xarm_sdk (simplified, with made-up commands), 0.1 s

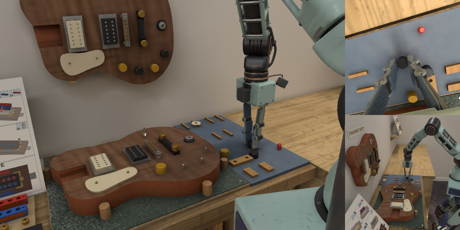R 499 -35 36, 0 0 -100, -95 -32 0, 24. Base. Camera -209 281 412, 93 -11 -36, -13 -99 -5
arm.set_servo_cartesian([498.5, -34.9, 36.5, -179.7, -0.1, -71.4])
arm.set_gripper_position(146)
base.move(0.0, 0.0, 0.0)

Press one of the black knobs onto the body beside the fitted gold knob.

arm.set_servo_cartesian([498.5, -34.9, 53.5, -179.7, -0.1, -71.4])
arm.set_gripper_position(92)
base.move(-0.1, -0.1, 0.0)
